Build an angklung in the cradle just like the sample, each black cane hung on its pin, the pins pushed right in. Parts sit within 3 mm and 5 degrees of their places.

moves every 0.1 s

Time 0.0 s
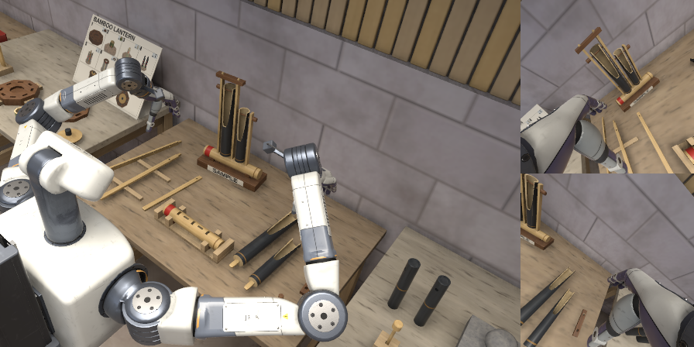C541 R551701465500600500561500580096t515488623i521606624m504606625r487607622l472604602e551698377 L444708548500600500439500420096t515512623i521394624m504394625r487393622l472396602e357702528

hold
R500499500 L500499500
R500495500e500495500 L500495500e500495500
R500490500e500490500 L500490500e500490500
R500485500e500485500 L500485500e500484500
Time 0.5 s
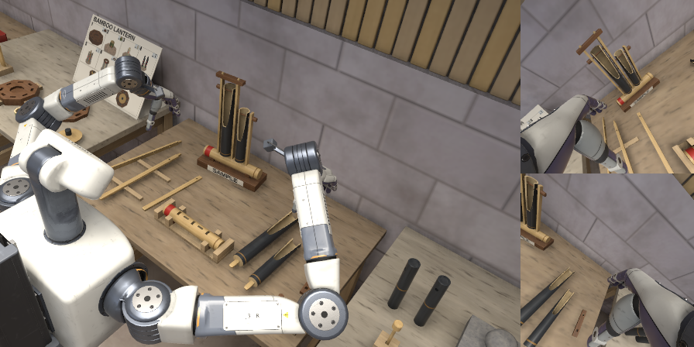C541 R551699465500600500560500580096t515488623i521606624m504606625r487607622l472604602e551696377 L444706548500600500439500420096t515512623i521394624m504394625r487393622l472396602e357700528

R500481500e500481500 L500481500e500481500
R500476500e500477501 L500476500e501477500
R500472500e500474501 L500472500e502475500
R500473500e500475501 L500473500e501475500
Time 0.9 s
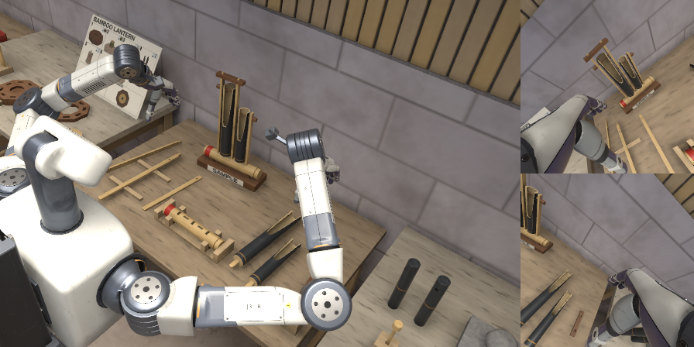C541 R551690465500600500560500580096t515488623i521606624m504606625r487607622l472604602e551687377 L444697548500600500439500420096t515512623i521394624m504394625r487393622l472396602e358691528

R500474500e500475501 L500474500e501475500
R500475500e500475500 L500475500e500475500
R500475500e500475500 L500475500e500475500
R500476500e500476500 L500476500e500476500
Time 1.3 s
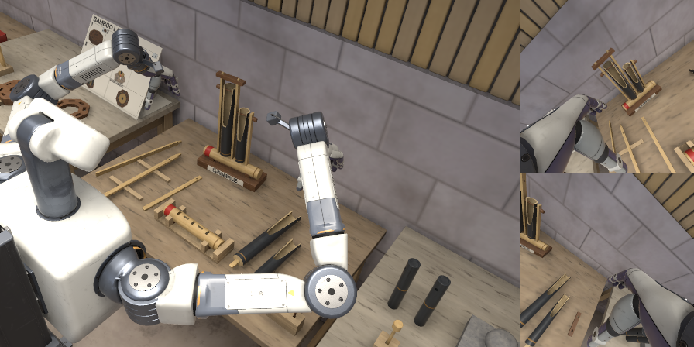C541 R551679465500600500560500580096t515488623i521606624m504606625r487607622l472604602e551677378 L444686548500600500439500420096t515512623i521394624m504394625r487393622l472396602e358681528

R500476500e500476500 L500476500e500476500
R500476500e500476500 L500476500e500476500
R500477500e500477499 L500477500e500477500
R500478500e500478500 L500478500e500478500
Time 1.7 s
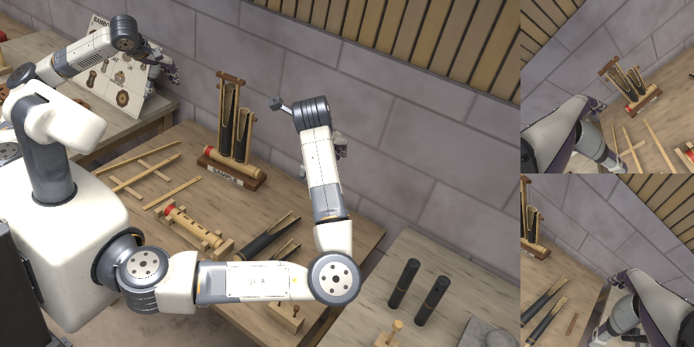C541 R551670465500600500560500580096t515488623i521606624m504606625r487607622l472604602e551668378 L444677548500600500439500420096t515512623i521394624m504394625r487393622l472396602e358672528

R500479500e500479500 L500479500e500479500
R500479500e500479500 L500479500e500479500
R500480500e500479499 L500480500e499479500
R500479500e500479500 L500479500e500479500
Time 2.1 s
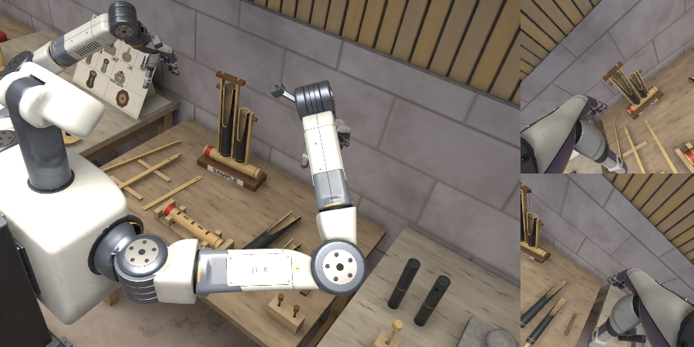C541 R551662465500600500560500580096t515488623i521606624m504606625r487607622l472604602e551659378 L444669548500600500439500420096t515512623i521394624m504394625r487393622l472396602e358664528

R500478500e500479500 L500479500e500479500
R500479500e500480500 L500479500e500479500
R500479500e500480500 L500479500e500479500
R500481500e500480499 L500480500e500480500
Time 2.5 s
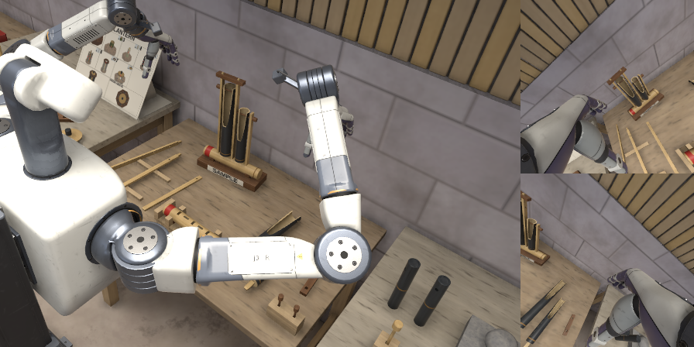C541 R551653465500600500560500580096t515488623i521606624m504606625r487607622l472604602e551651378 L444660548500600500439500420096t515512623i521394624m504394625r487393622l472396602e358655528

R500481500e500480500 L500481500e500481500
R500481500e500481499 L500482500e500481500
R500481500e500482500 L500482500e500482500
R500482500e500483500 L500483500e500482500
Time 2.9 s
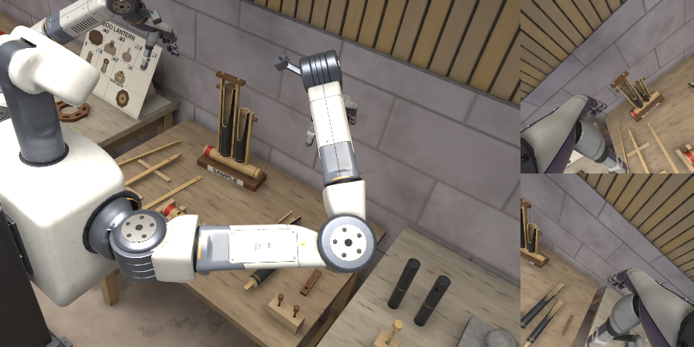C541 R551647465500600500560500580096t515488623i521606624m504606625r487607622l472604602e551644378 L444654548500600500439500420096t515512623i521394624m504394625r487393622l472396602e358648528

R500483500e500483500 L500482500e500482500
R500483500e500483500 L500483500e500482500
R500484500e500483499 L500483500e500483500
R500486500e500484499 L500486500e499485500
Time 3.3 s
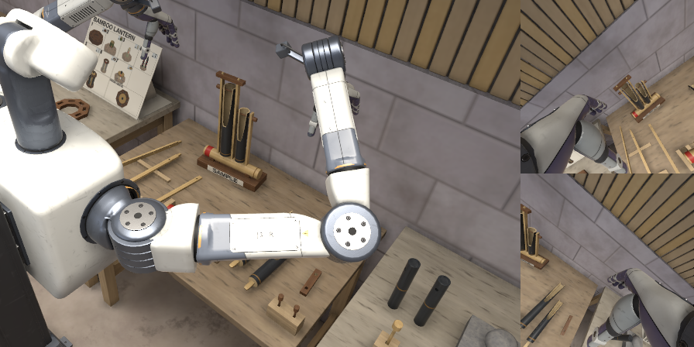C541 R551639465500600500560500580096t515488623i521606624m504606625r487607622l472604602e551637378 L444646548500600500439500420096t515512623i521394624m504394625r487393622l472396602e358641528

R500490500e501487497 L500490500e498487500
hold
hold
hold
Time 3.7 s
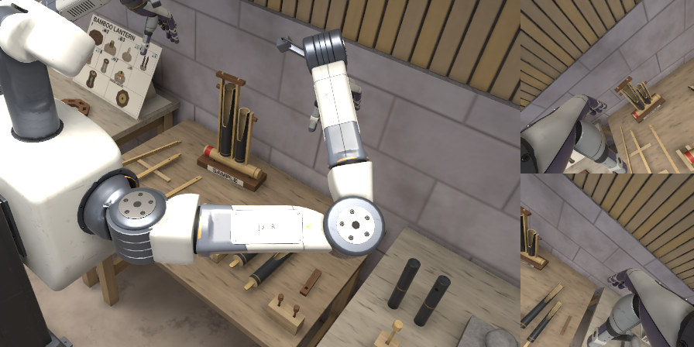C541 R551637465500600500561500580096t515488623i521606624m504606625r487607622l472604602e551634377 L444644548500600500439500420096t515512623i521394624m504394625r487393622l472396602e357638528

hold
hold
hold
B500496500
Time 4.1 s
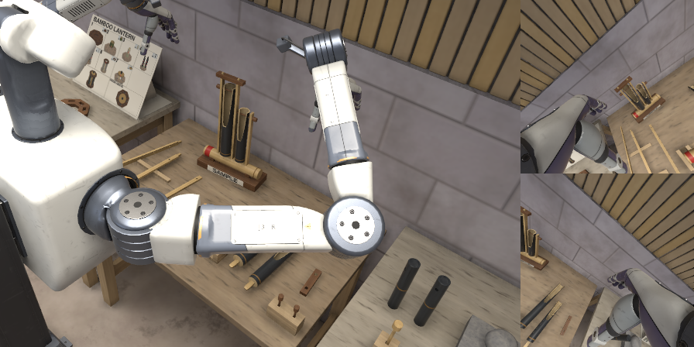C541 R551637465500600500561500580096t515488623i521606624m504606625r487607622l472604602e551634377 L444644548500600500439500420096t515512623i521394624m504394625r487393622l472396602e357638528

B500486500
B500476500
B500475500
B500485500
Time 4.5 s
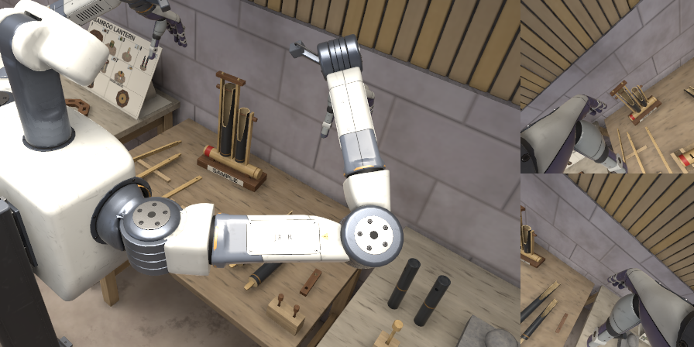C541 R559637459500600500560500580096t515488623i521606624m504606625r487607622l472604602e557634372 L452644542500600500439500420096t515512623i521394624m504394625r487393622l472396602e364638523

hold
hold
R491497506
hold
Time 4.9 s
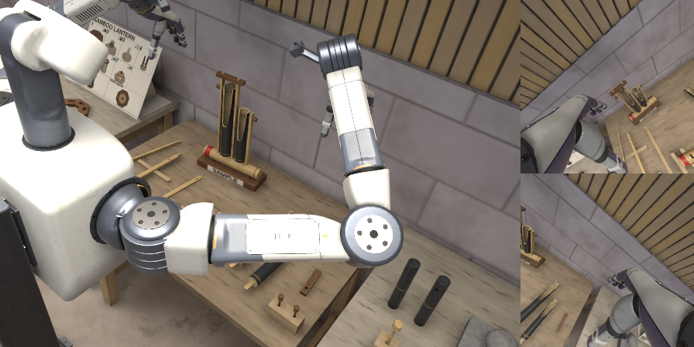C541 R557636460500600500560500580096t515488623i521606624m504606625r487607622l472604602e558634372 L450644543500600500440500420096t515512623i521394624m504394625r487393622l472396602e364638522

hold
hold
hold
hold
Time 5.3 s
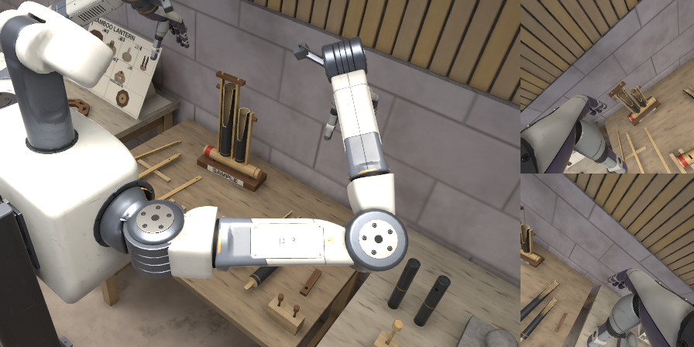C541 R559637459500600500561500580096t515488623i521606624m504606625r487607622l472604602e558634371 L452644542500600500439500420096t515512623i521394624m504394625r487393622l472396602e365638522

hold
hold
hold
R501502499500500501500
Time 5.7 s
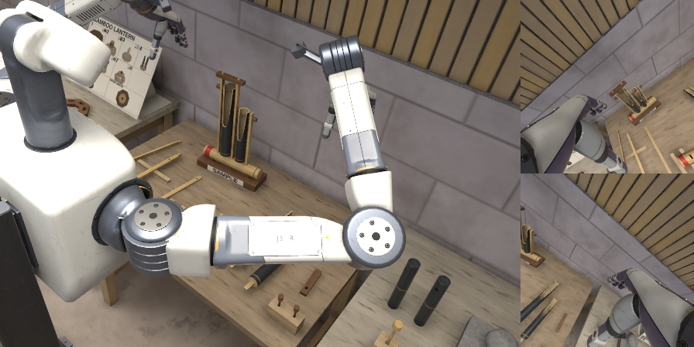C541 R559637459500600500560500580096t515488623i521606624m504606625r487607622l472604602e558634372 L451644542500600500439500420096t515512623i521394624m504394625r487393622l472396602e364638522

R497505503501499503500
R491509508501498506500
R486515512501497509500
R481521515502496513500e500507503
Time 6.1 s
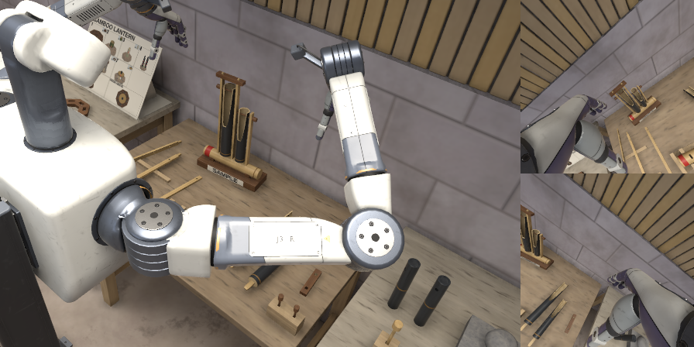C541 R554641463491600501558504581096t515488623i521606624m504606625r487607622l472604602e558635372 L451644543500600500439500420096t515512623i521394624m504394625r487393622l472396602e364638522

R477526517503496518500e500510502
R471529518503496522500e501515502
R465530520503497527500e501517504
R459531521503498531500e500518502
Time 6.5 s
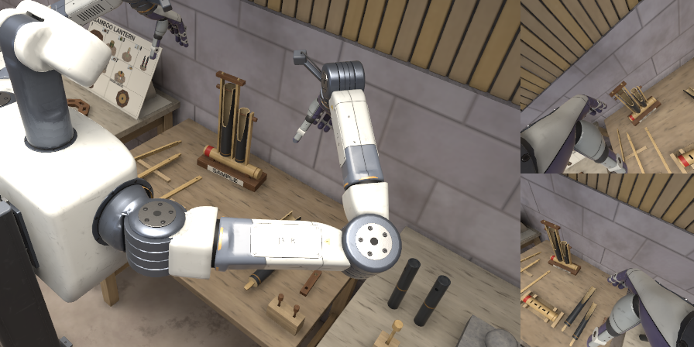C541 R544650470465594505551515585096t515488623i521606624m504606625r487607622l472604602e558640373 L451643542500600500439500420096t515512623i521394624m504394625r487393622l472396602e365637522

R456531521502500536500e499523504
R455527521502502540500e498527504
R455524521501506545500e497529502
R459521521498510549500e496531500
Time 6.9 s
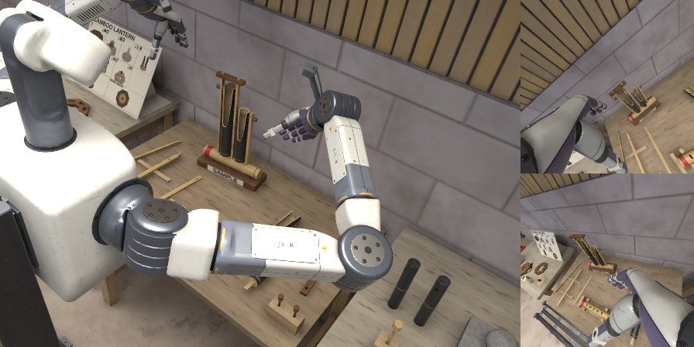C541 R522661480419557511539538584096t515488623i521606624m504606625r487607622l472604602e558650375 L451644542500600500439500420096t515512623i521394624m504394625r487393622l472396602e364638522

R465518521496514553500e495532499
R475517523493518555500e494533496
R487519525489522558500e492535496
R501525527485526560500e490536494
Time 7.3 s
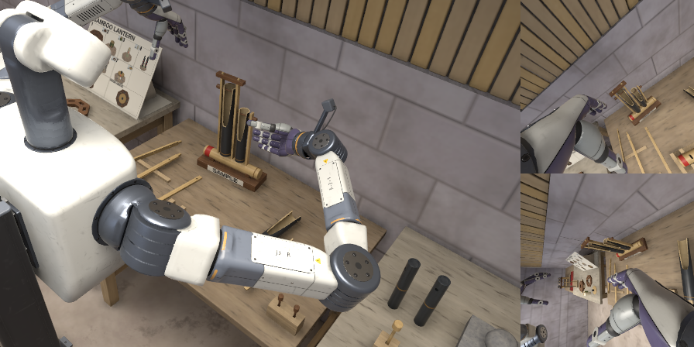C541 R514665491406489533517567572096t515488623i521606624m504606625r487607622l472604602e555663374 L451644543500600500439500420096t515512623i521394624m504394625r487393622l472396602e364638522

R516536527481529560500e489536491
R527549524477532560500e487536489
R536558521475535560500e486535489
R539558518476536557500e485532492
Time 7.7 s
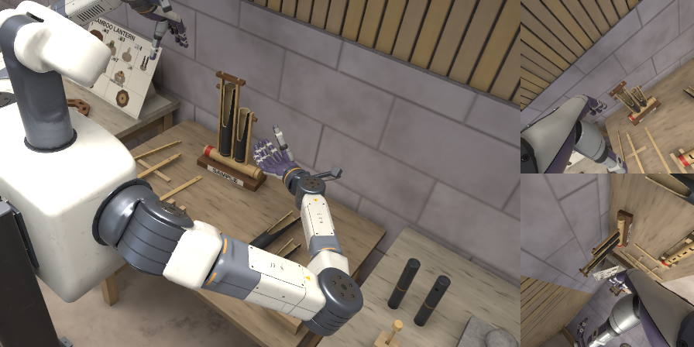C541 R527683501462445574480583551096t515488623i521606624m504606625r487607622l472604602e550677371 L451644542500600500439500420096t515512623i521394624m504394625r487393622l472396602e364638522

R540550517479536554500e484530497
R536539515481535551500
R530532512482533549500
R521531508482529547500e484523509
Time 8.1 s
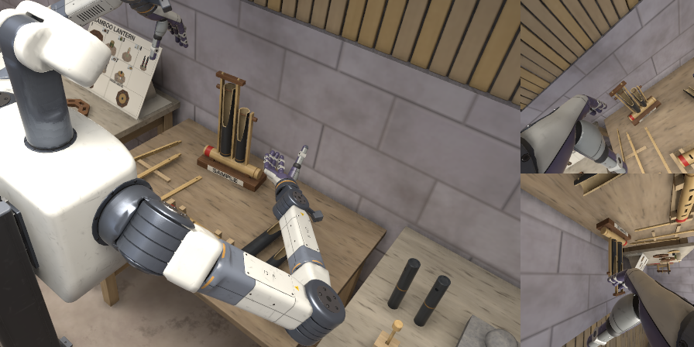C541 R544699506535463586447569550096t515488623i521606624m504606625r487607622l472604602e544687371 L451644542500600500439500420096t515512623i521394624m504394625r487393622l472396602e364638522

R510536502480526546500e482524510
R499542495477522545500e481523509
R491545488475519543500e483520508
R488547481474517541500e485517507
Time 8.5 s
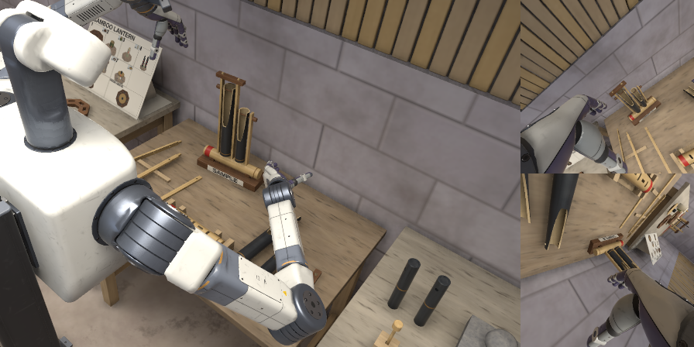C541 R545718503565519574427545552096t515488623i521606624m504606625r487607622l472604602e538696375 L451644542500600500439500420096t515512623i521394624m504394625r487393622l472396602e364638522

R489546476473516538500e488513506
R493542472472516535500e491509506
R496537469473515531500e493506506
R497532466473515528500e495504505
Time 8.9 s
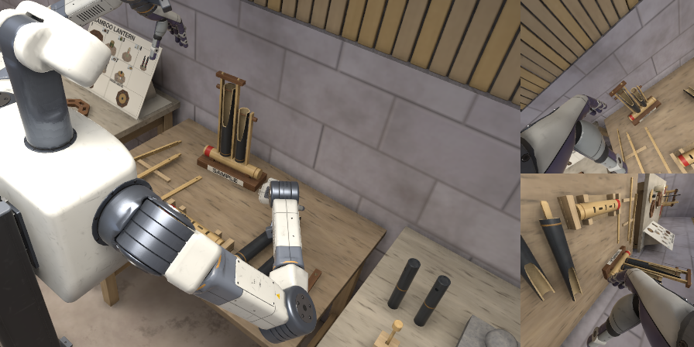C541 R541736491556570544422527556096t515488623i521606624m504606625r487607622l472604602e534700377 L451644543500600500439500420096t515512623i521394624m504394625r487393622l472396602e364638522

R496526466475514525500e497502504
R495519468477512523500e498501504
R494514470479510521500e498501504
R492509473481508518500e498501504
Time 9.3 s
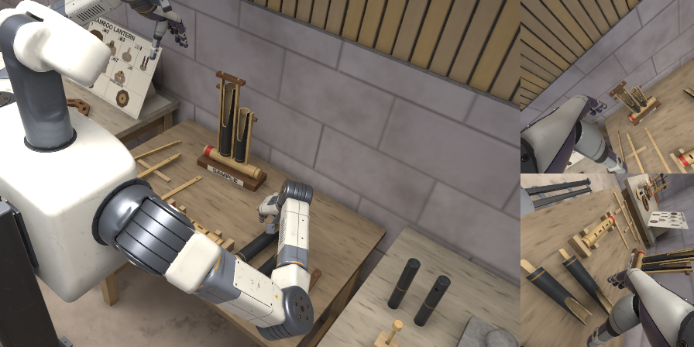C541 R537744477534593513424519562096t515488623i521606624m504606625r487607622l472604602e533701379 L451644542500600500439500420096t515512623i521394624m504394625r487393622l472396602e364638522

R492505476483506516500e499501504
R492502480486505513500e499501503
R493500483489504511500e499501502
R495500487491503509500e499501502
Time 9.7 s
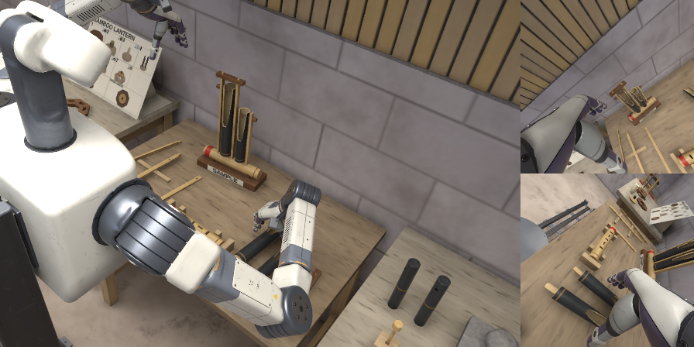C541 R533745469517598495424516563096t515488623i521606624m504606625r487607622l472604602e532702379 L451644542500600500439500420096t515512623i521394624m504394625r487393622l472396602e364638522

R497500491493502506500
R498499495496501503500
hold
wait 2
Lm500501500
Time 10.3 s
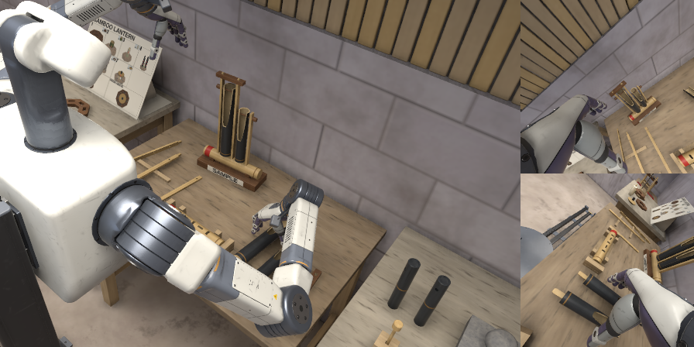C541 R532745467512599490424516564096t515488623i521606624m504606625r487607622l472604602e532702380 L451644542500600500439500420096t515512623i521394624m504394625r487393622l472396602e365638522

Li498500500m500515500r500508501l500501501
Li496500500m500547485r500538496l502520507
Li495500500m501555465r502563471l505552499
Lm502543453r502554450l507563471
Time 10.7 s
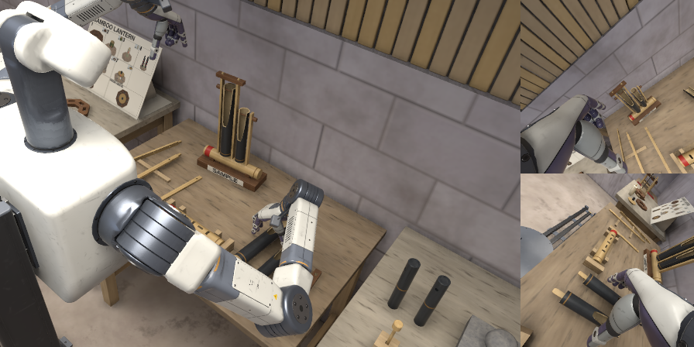C541 R532745467512599490424516564096t515488623i521606624m504606625r487607622l472604602e532702380 L451644542500600500439500420077t515512623i517395624m505446602r488446607l475433608e365638522

Li498500500m502518464r502528451l505543452
Lr501505472l502514460
Lm501501494l500500484
Lr500500497l501500498
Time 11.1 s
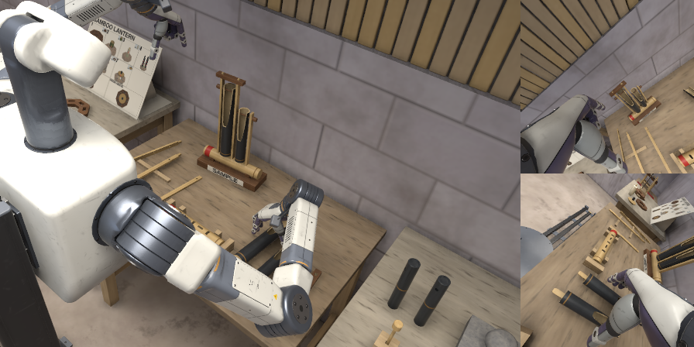C541 R532745467512599490424516564096t515488623i521606624m504606625r487607622l472604602e532702380 L451644542500600500439500420072t515512623i516395624m506456575r490460567l478462562e365638522

R501505501t500511501i500489501m500488500r500488500l500491505 L500506500500498500500t500489501i500511501l501500497
R503514504500500501500 L500516500500494500500r500500499
R504525507t500513501i500487501m500488500r500489500l501491504 L500531501500490500500t500487501i500513500
R506532510t500512500i500489500m500488500r500489500l501491503 L500544501500485500500t500490496i499513489
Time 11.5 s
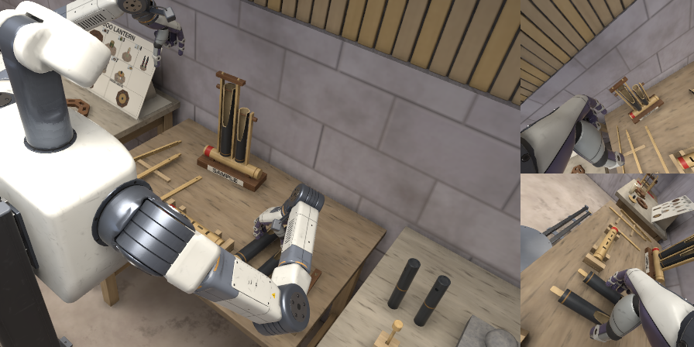C541 R533752468511599490424515564077t515501624i521592626m504593625r488594622l472594607e531702381 L451652543500600500447500415052t515500624i516409625m507456575r490460566l479461560e364640522

R506532509t500512500i500489500m500488500r500488500l500491502 L499553501500482500500t500488490i500514484
R505524507t500511500i500490500m500488500r500488500l500490502 L499557501500480500500t501487483i501511484
R503514504t500505500i500499500m500499500r500495500l500495501 L499558501500479500500t501491486i502510492e501519499
R501506502t501518498i500492499m500496499r500496500l500496500 L500558500500479500500t501489491i502511497
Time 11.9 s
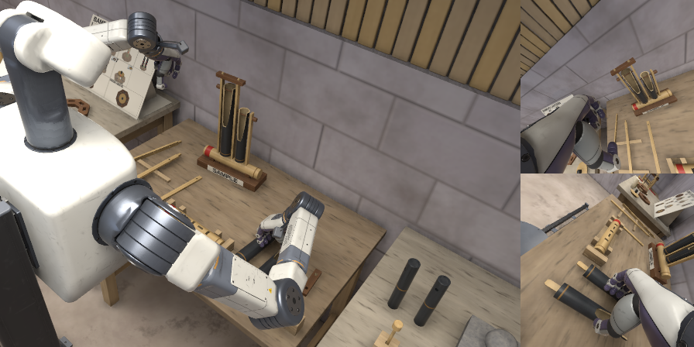C541 R535760471511599490424515564056t515512624i521583626m504583625r488582622l472584609e529704385 L451674543500600500472500404029t517485608i517425608m507456575r490460566l479461559e363648522

Rt500502500i500498500m500498500 L499558500500479500500t500489497i500505500
Rt501516498i500489499m500492499 L499558500500480500500i500505500
Rt499493500i500501500m500499500 L499559501500480501500t500497499i501505499m500500499r500500499
Rt499494500 L500558501500480500500t500501500i500503500m499500500r500500499
